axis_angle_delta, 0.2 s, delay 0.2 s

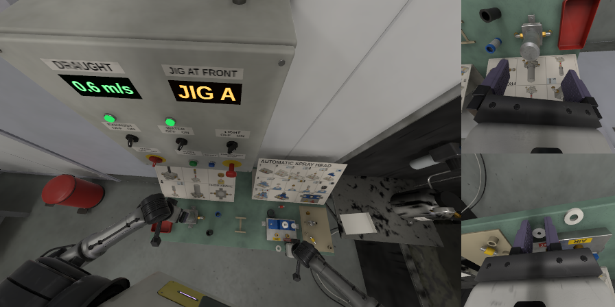R 226 -304 15, 0 0 -100, -25 97 0, 24. L 196 264 245, 0 0 -100, 0 100 0, 94. Base. Camera 219 20 939, 41 14 -90, 32 -95 0

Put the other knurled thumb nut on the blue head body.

right position: 0.6 0.8 4.1; rotation: 0.00 -0.01 1.00 11.1; gripper: 1.2
